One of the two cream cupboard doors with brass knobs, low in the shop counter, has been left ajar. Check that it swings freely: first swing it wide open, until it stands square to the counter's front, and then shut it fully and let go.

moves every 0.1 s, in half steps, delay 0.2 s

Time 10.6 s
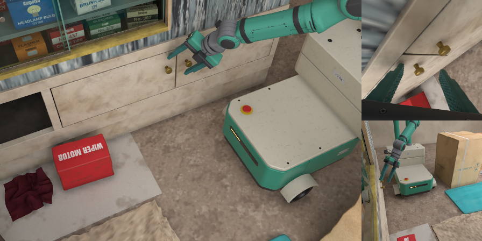C553 R512755509446578532574562472074e622640456

R542438447502500501540e572470463
R547434443502500501540e574464457
R542438447500500500540e566464458
R533452460499500502521
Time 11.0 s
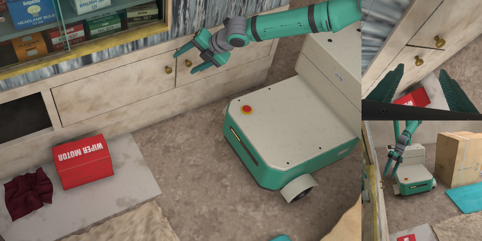C553 R519744499446578532573562473092e636634450

R521470473
R509486487
hold
hold
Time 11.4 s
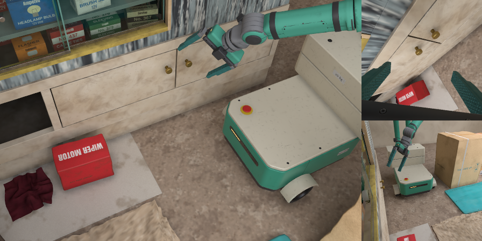C553 R525735492446578532573562472128e643629445

hold
hold
hold
hold
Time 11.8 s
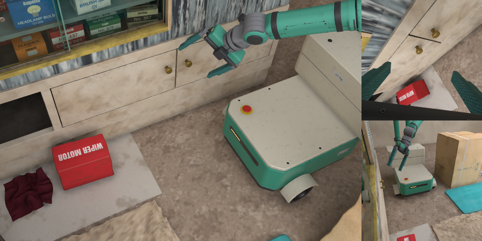C553 R525735492446578532573562472128e643629445

hold
hold
hold
hold
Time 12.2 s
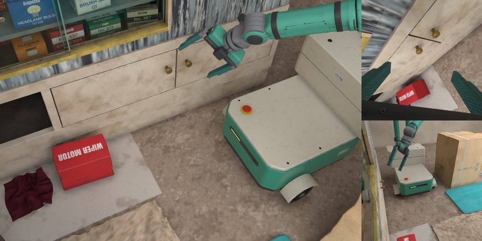C553 R525735492446578532573562472128e643629445

done
